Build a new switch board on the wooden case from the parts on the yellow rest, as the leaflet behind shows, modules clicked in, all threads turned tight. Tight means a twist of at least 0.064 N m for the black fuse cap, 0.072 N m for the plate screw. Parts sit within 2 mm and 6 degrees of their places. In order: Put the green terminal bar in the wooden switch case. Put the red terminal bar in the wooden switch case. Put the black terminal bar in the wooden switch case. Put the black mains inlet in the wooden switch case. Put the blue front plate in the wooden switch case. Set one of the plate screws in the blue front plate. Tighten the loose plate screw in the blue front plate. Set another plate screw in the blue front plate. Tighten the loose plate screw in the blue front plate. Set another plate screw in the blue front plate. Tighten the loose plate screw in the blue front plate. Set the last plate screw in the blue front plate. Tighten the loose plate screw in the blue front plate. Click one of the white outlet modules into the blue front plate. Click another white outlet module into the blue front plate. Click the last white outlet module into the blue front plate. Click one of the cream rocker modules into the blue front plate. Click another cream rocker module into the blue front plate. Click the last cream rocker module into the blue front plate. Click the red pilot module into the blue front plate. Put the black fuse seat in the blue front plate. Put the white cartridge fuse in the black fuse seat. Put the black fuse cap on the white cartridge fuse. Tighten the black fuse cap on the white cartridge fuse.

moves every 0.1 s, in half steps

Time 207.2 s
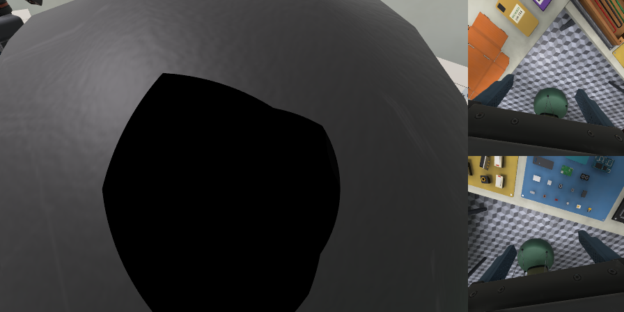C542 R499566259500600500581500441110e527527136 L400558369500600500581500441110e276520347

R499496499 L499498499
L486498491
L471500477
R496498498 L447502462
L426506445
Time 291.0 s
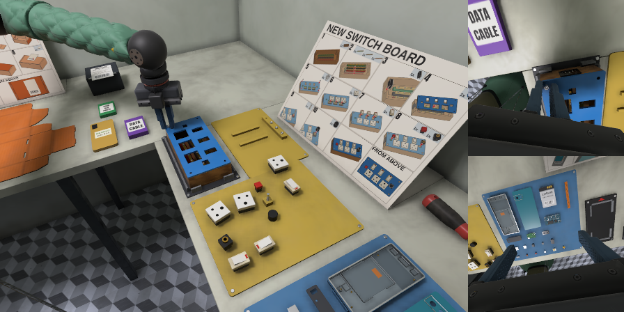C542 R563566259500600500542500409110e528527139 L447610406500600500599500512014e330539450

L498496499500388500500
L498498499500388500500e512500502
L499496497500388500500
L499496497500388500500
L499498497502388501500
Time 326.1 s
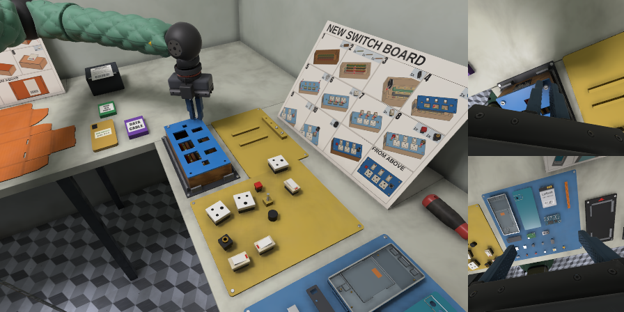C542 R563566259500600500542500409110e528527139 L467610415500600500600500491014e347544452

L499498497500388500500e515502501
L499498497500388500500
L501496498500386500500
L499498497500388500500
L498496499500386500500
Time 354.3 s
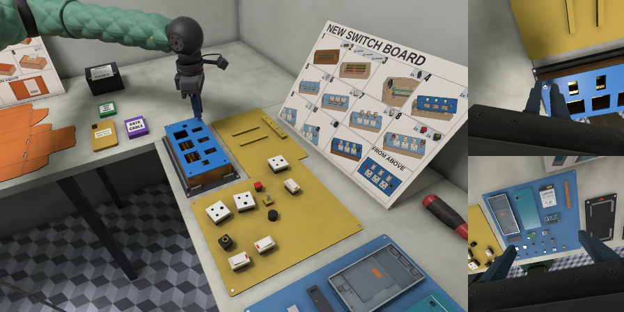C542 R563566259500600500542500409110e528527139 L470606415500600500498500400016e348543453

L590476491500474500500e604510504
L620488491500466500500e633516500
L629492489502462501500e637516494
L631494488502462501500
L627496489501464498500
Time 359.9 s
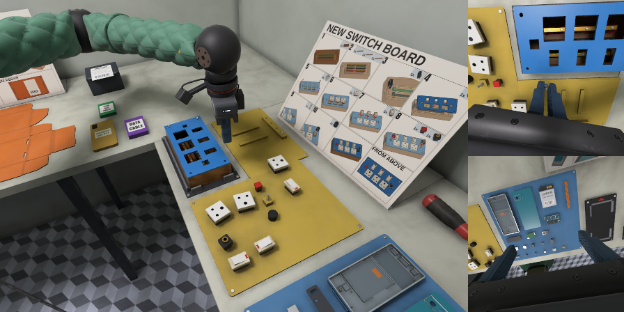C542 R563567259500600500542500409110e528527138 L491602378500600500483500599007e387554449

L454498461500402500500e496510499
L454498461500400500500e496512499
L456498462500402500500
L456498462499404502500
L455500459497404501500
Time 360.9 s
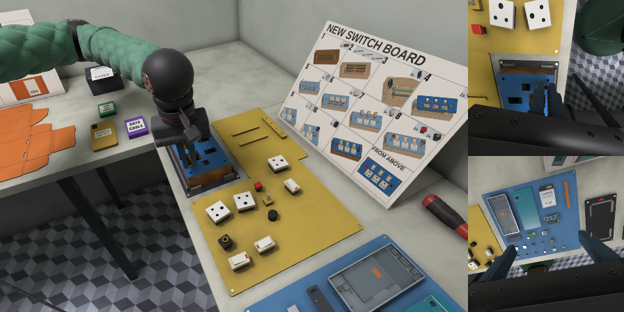C542 R563566259500600500542500409110e528527138 L469605359500600501404501474007e382560449

L494518494499486502500
L496506499
hold
hold
L498498499
L498500499
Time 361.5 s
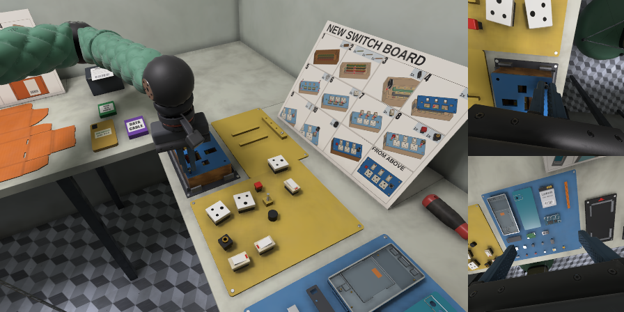C542 R563566259500600500542500409110e528527139 L469607358500600500404500471007e382562449

L498504499
L497506501
L497506501
L498506499
L498506499
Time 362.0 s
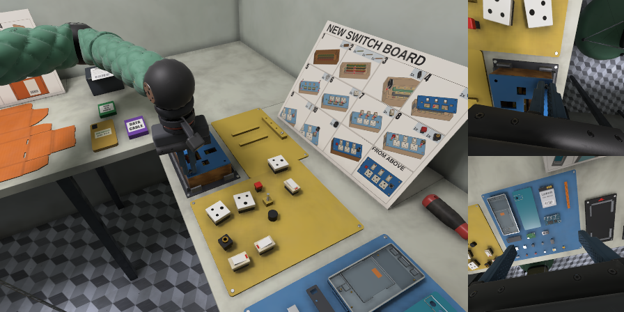C542 R563567259500600500542500409110e528527138 L469609358500600500404500471007e382563449

L498504499
L498498499
hold
hold
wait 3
L498498499500544500500
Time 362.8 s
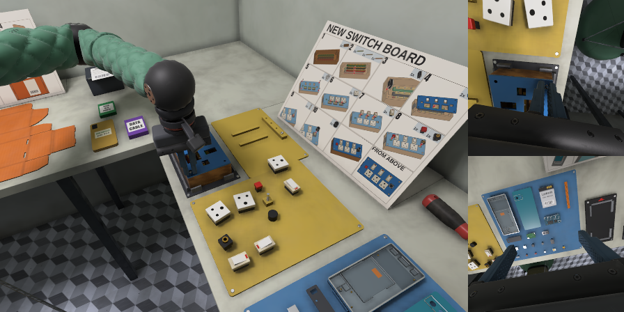C542 R563567259500600500542500409110e528527139 L469609358500600500404500472007e382563448

L498498499500590500500
L498498499498614499500
L498498499498612499500e503486503
L496498499500612500500
L496498499501612498500
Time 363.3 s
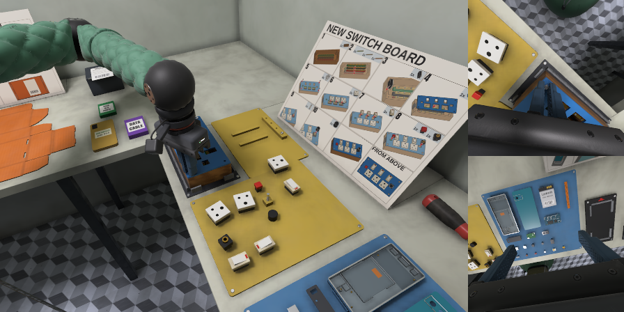C542 R563567259500600500542500409110e528527138 L469609358500600500419500558007e382560449

L496498499501612498500e506488500
L496498499500614500500
L496498501500614500500
L496498501500612500500
L496498501500614500500e506488500
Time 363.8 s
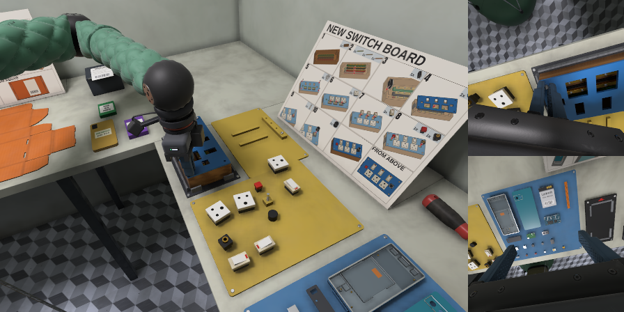C542 R563567259500600500542500409110e528527138 L469609358501600500506500600007e382557450

L496498501502612501500
L496498501502614501500
L496498501502614501500e508488501
L496498501499612502500
L495498502499614502500
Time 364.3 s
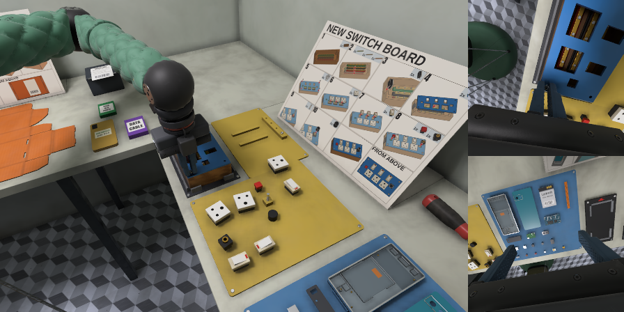C542 R563567259500600500542500409110e528527138 L469609358500600500593500538007e383553450

L495498502500612500500
L495498502500612500500e506486500
L497498503502614501500
L497498501502614501500
L497498501502612501500
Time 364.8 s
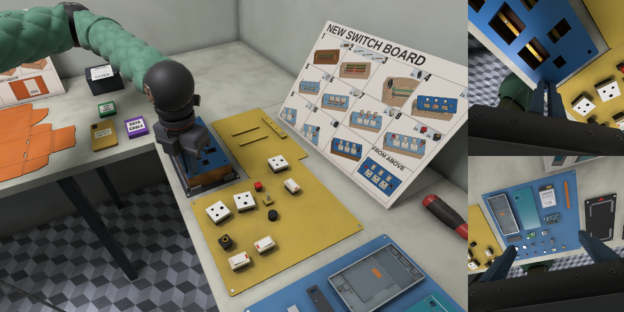C542 R563567259500600500542500409110e528527138 L469609358500600500587500451007e383550451

L497498501500616500500
L497498501500614500500e509490499
L497498501500612500500
L497498501500612500500
L497498501502614501500e511490499
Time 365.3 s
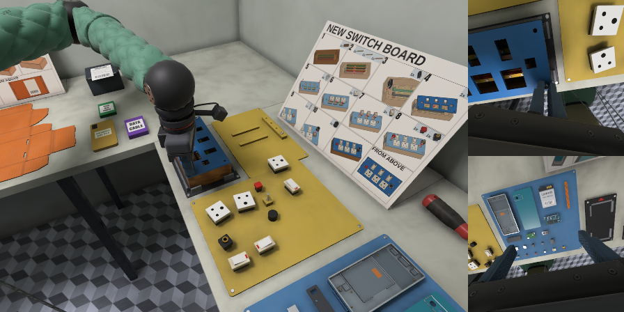C542 R563567259500600500542500409110e528528139 L469610358500600499492499400007e383548451

L497498501503614499500
L497498501500580500500
L497498501500538500500
hold
hold
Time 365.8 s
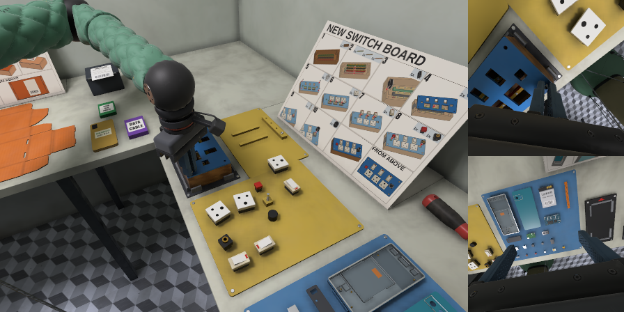C542 R563567259500600500542500409110e528527139 L469610358500600500448500415007e384546451

L497498501500500500510
L497498501500500500506
hold
L498498499
L498498499500486500500
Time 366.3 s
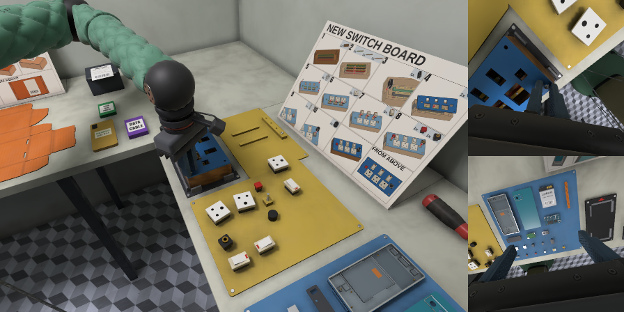C542 R563566259500600500542500409110e528527139 L469610359500600500449500414013e384546451

L498498499500446500500
L496498499500408500500e508506496
L496498499500390500500
L498496499500386500500
L498498499500388500500
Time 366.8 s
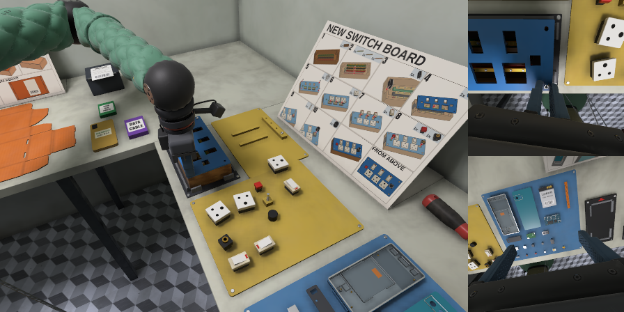C542 R563567259500600500542500409110e528527138 L469610358500600500521500402013e383548451

L498498499500390500500e505512498
L498498499500388500500
L500496500501388498500
L498498499500388500500e503512499
L497498501500388500500
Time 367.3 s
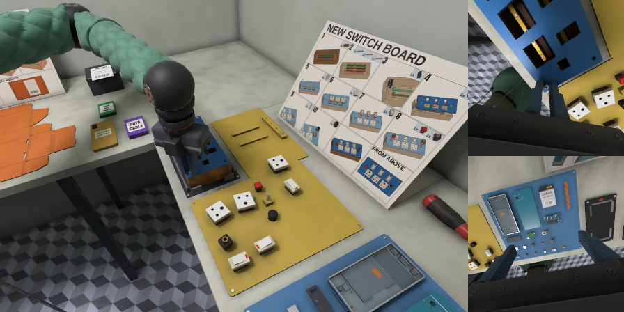C542 R563566259500600500542500409110e528528139 L469610358500600500596500473013e383551451

L497498501500386500500
L498498499500386500500
L498498499500388500500e503512499
L498498499501386498500
L498498499501390498500
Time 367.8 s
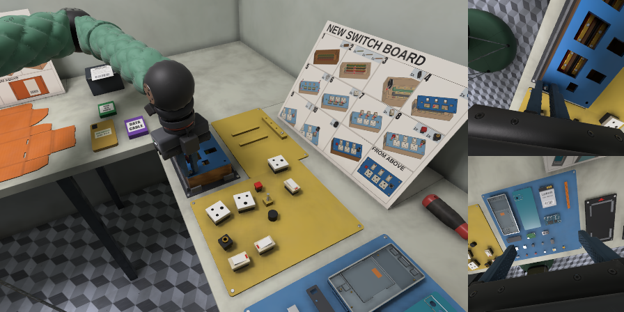C542 R563567259500600500542500409110e528527139 L469610359500600500574500567013e383554450

L498498499500386500500e503514499
L498498499500386500500
L498498499500388500500
L498498499500390500500e503514499
L498498499500388500500
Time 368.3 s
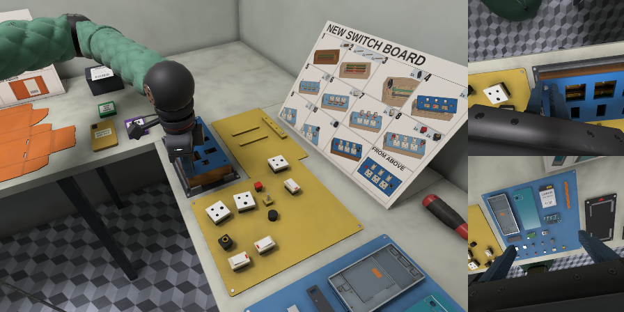C542 R563567259500600500542500409110e528527138 L469610359500600500483500599013e382557450

L498496499500388500500
L498498499500386500500e503514497
L497498501500386500500
L498498499500388500500
L498498499500388500500
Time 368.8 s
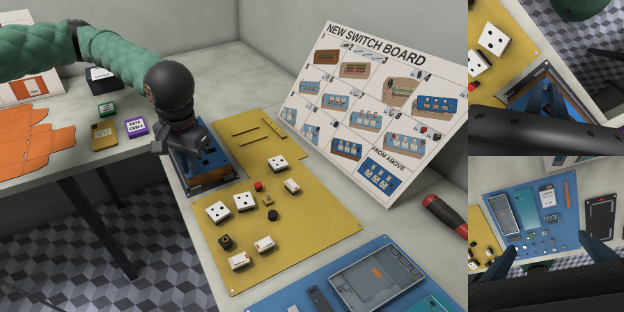C542 R563567259500600500542500409110e528527138 L469610358500600500407500537013e382561449

L498498499500388500500e503514497
L498498499500394500500
L498498499500430500500
L498498499500470500486
hold
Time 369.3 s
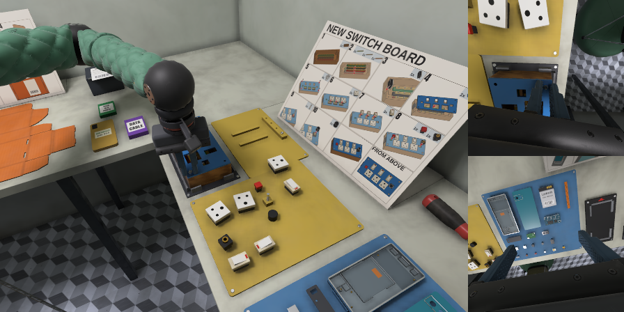C542 R563567259500600500542500409110e528527138 L469610358500600500403500476013e381563448

hold
L498498499500500500500
L498498499500504500500
L498498499500540500500
L498498499500582500500
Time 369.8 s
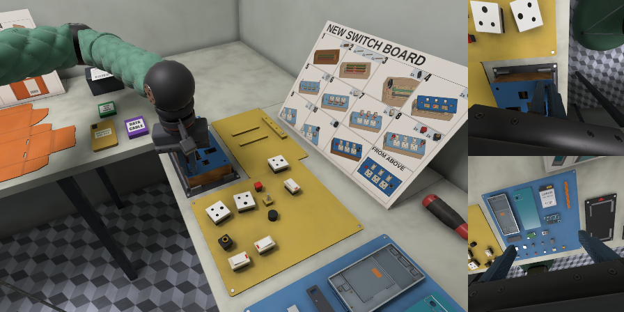C542 R563566259500600500542500409110e528527138 L469610358500600500400500495007e382563448

L496498499500606500500e505486504
L496498499500612500500
L496498499500614500500
L496498501500616500500
L496498501500614500500e506486502
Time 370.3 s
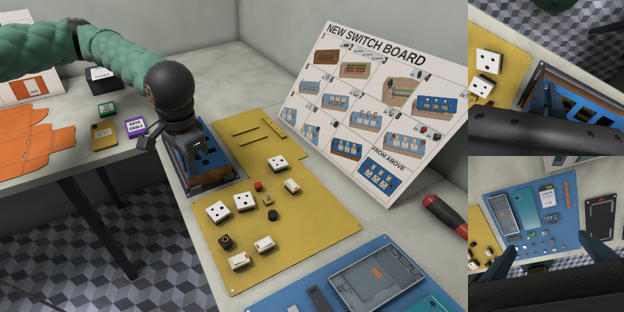C542 R563567259500600500542500409110e528527138 L469610358500600500442500581007e382560449

L496498501500612500500
L496498501500614500500
L496498501500614500500e509488499
L496498501500614500500
L496498501500612500500
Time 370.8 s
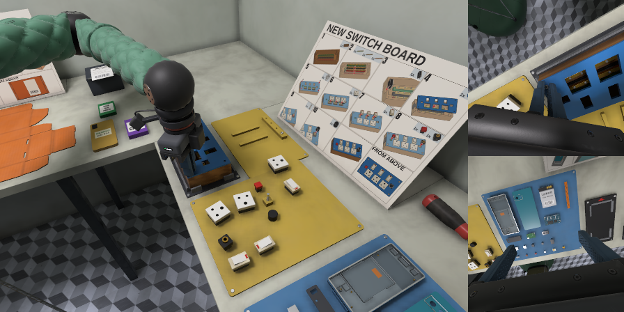C542 R563566259500600500542500409110e528527138 L469610358500600500529500596007e382556450

L496498501500614500500
L496498501502612501500e508488503
L496498501502614501500
L496498501500612500500
L497498501500610500500e506488500
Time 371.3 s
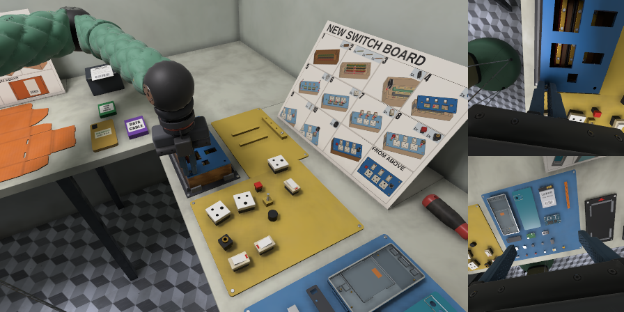C542 R564567259500600500542500409110e528528138 L469610358501600500596499526007e383553450

L497498501500614500500
L497498501502614501500
L497498501502612501500
L497498501500614500500e509488499
L497498501500614500500
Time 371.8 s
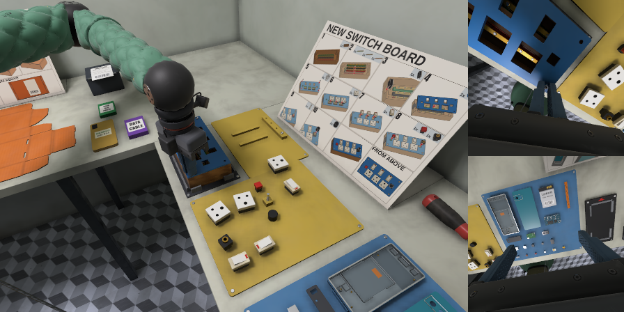C542 R563567259500600500542500409110e528527139 L469610358500600500566499425007e383550451

L497498501500612500500
L497498501502612501500
L497498501502612501500e511490499
L497498501500614500500
L497498501500612500500
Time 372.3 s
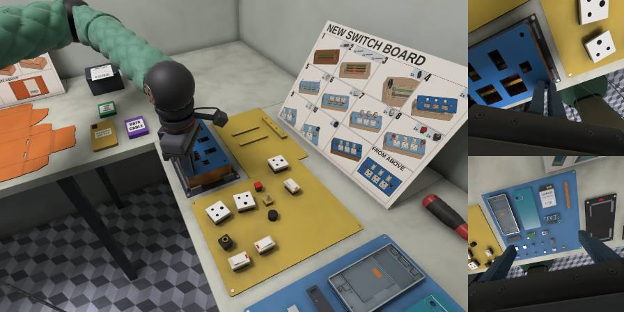C542 R563566259500600500542500409110e528527139 L469610358500600500481500402007e384547451

L497498501500586500500
L497498501500540500500
hold
hold
L498498499500498500510
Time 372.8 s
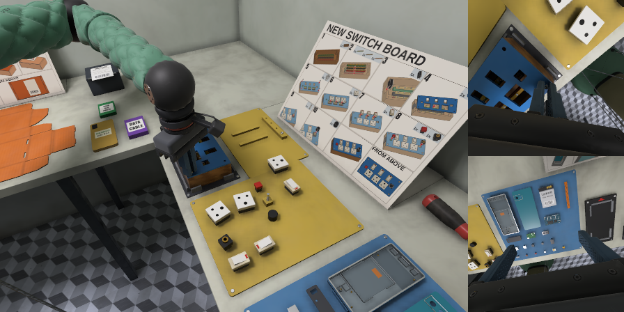C542 R563567259500600500542500409110e528527138 L469610358500600500445500416007e384547451

L498498499500498500506
hold
L497498501501472498500e504496499
L498498499500430500500
L498498499500400500500
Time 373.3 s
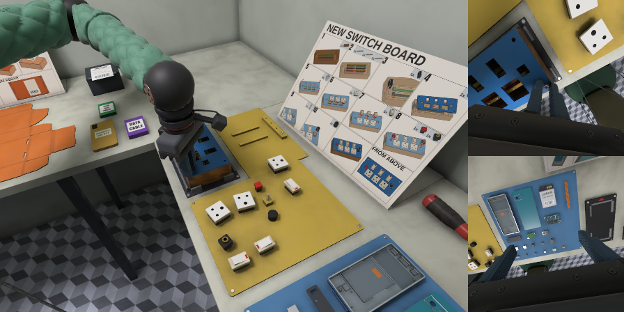C542 R563566259500600500542500409110e528527139 L469610358500600500475500403013e384546451

L498498499500386500500
L497498501500388500500e506512496
L498498499500388500500
L498498499500386500500
L496498499500388500500
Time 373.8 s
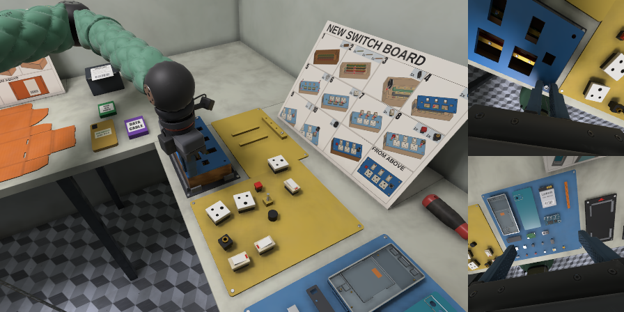C542 R563567259500600500542500409110e528527138 L469610359500600500568500427013e383550451

L498496499500390500500e502508501
L498498499500386500500
L500498500500388500500
L498498499500388500500
L497496501501388498500e501512498
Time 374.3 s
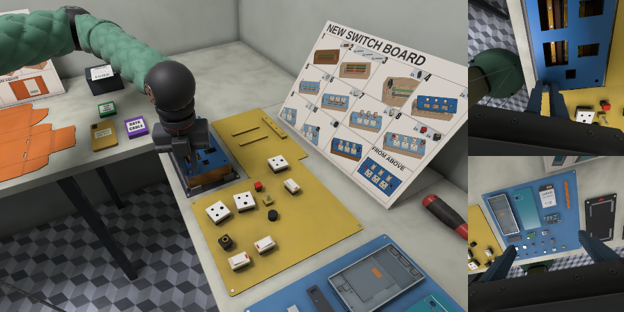C542 R563567259500600500542500409110e528527138 L469610358500600500600500509013e383553450

L496498501501388498500
L498498499500388500500
L498498499500388500500e505514498
L498498499500388500500
L498498499500386500500
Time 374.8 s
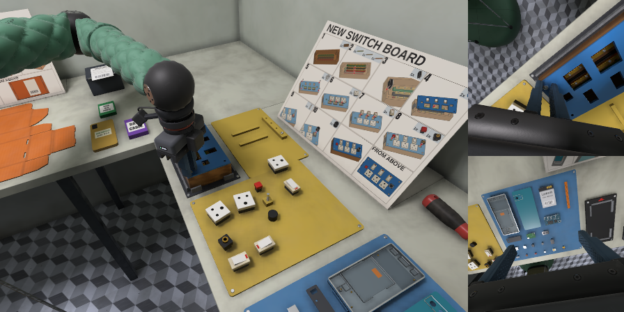C542 R563567259500600500542500409110e528527139 L469610359500600500537500593013e382555450

L498498499500388500500e503512499
L498498499500388500500
L498498499500388500500
L498498499500388500500
L498498499501388498500e503514497
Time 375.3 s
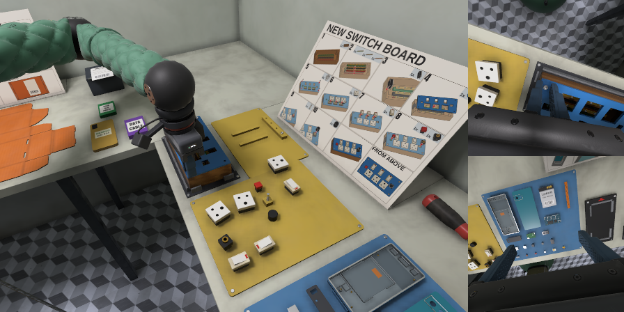C542 R563567259500600500542500409110e528527138 L469610359500600500449500586013e382559449

L498498499501390498500
L498498499500388500500
L498498499500388500500e506514496
L498498499500386500500
L498498499500402500500
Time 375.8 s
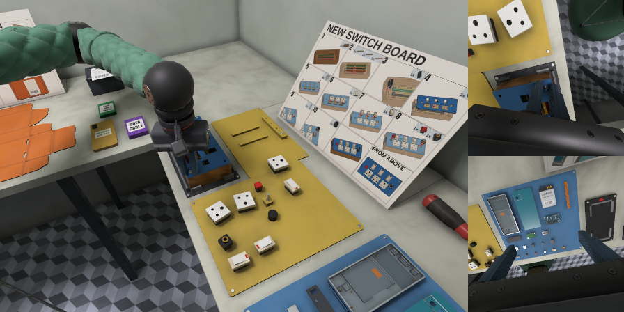C542 R563566259500600500542500409110e528527139 L469610358500600500400500495013e382562449

L498498499500444500500
L497498501500482500486
L497498501
L498498499500500500500
hold
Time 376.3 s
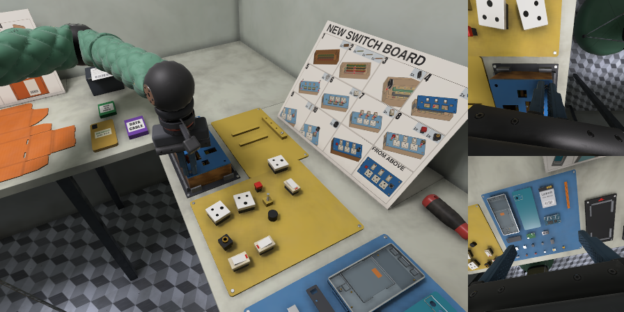C542 R563567259500600500542500409110e528527138 L469610358500600500402500479007e381563448

L498498499500518500500
L498498499500562500500
L496498499500598500500e505484504
L496498499500614500500
L496498499500618500500
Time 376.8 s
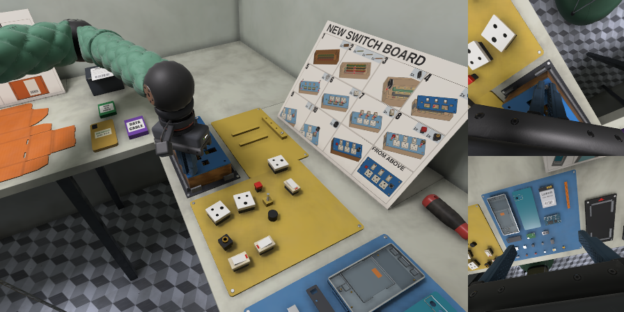C542 R563567259500600500542500409110e528527138 L469610358500600500407500537007e382560449

L496498501500618500500
L496498501500618500500e506490500
L496498501500616500500
L496498501502616501500e508486503
L496498501502614501500
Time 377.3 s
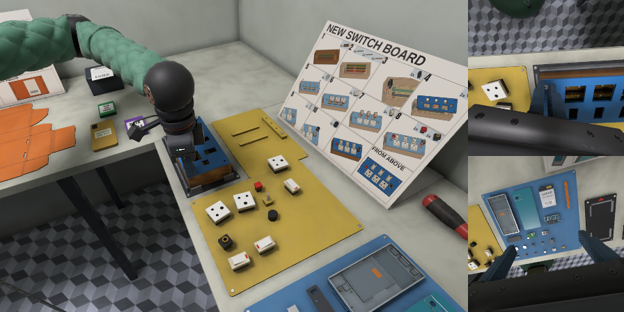C542 R563566259500600500542500409110e528527138 L469610358501600500496500600007e382557450

L496498501500616500500
L496498501499612502500e508488501
L496498501500612500500
L496498501502610501500
L496498501502612501500
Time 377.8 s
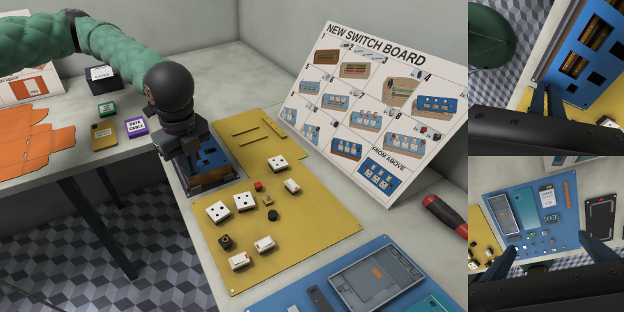C542 R563567259500600500542500409110e528528138 L469610358501600500577500564007e382554450

L496498501500612500500e506488500
L496498501500614500500
L496498501500612500500
L497498501502612501500
L497498501502612501500e511488499
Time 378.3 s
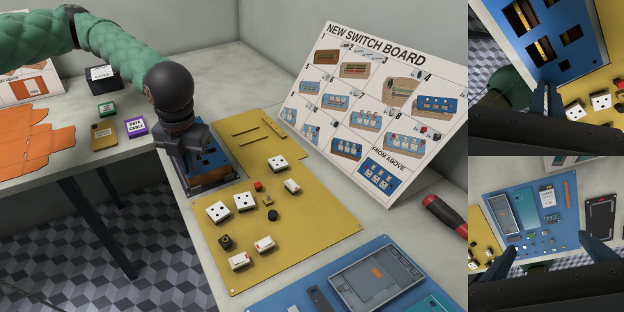C542 R563567259500600500542500409110e528527138 L469610358501600500591500459007e383552450

L497498501500614500500
L497498501500610500500
L497498501500612500500e509488499
L497498501502610501500
L497498501502612501500
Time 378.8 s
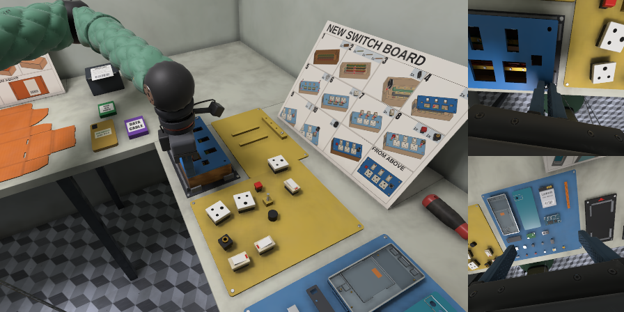C542 R563567259500600500542500409110e528527139 L469610358500600500515500401008e383548451

L497498501500612500500
L497498501500612500500e509488499
L497498501500592500500
L498498499500548500500
L498498499500516500500
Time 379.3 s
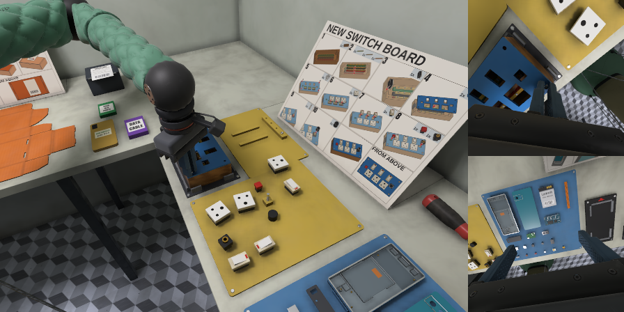C542 R563567259500600500542500409110e528527138 L469610358500600500447500415008e384546451

hold
hold
L497498501500498500510
L497498501500498500506
hold
hold
